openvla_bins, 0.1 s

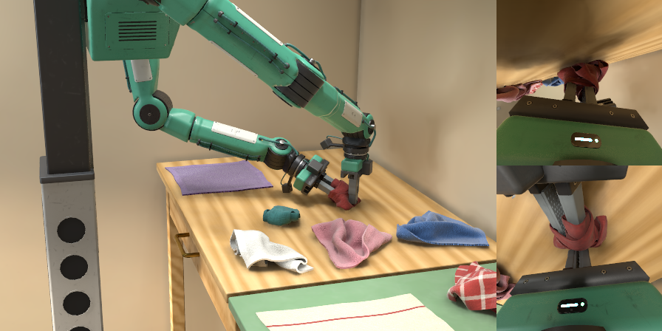R 289 92 2002, -1 96 28, 41 -25 88, 3. L 255 76 2009, 82 53 -21, 53 -58 61, 12. Base. Camera 846, 0 -95 -30

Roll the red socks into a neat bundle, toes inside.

128 129 128 128 128 128 15 127 127 129 128 128 128 30 128 128 128
